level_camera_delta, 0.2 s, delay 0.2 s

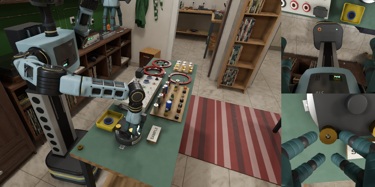R -10 577 539, 0 100 0, 47 0 88, 29, tips 18 -22 131, 19 23 131, -19 12 129, -19 -12 129. L -130 170 852, 0 100 0, -19 0 -98, 112, tips 19 66 131, 19 -66 131, -19 -66 131, -19 66 131. Base. Camera 680, 2 56 83, 100 -3 0

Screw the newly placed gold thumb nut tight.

R502500506501456500477t501507499i500489498m500498500r500503500 L500500500 B500500500
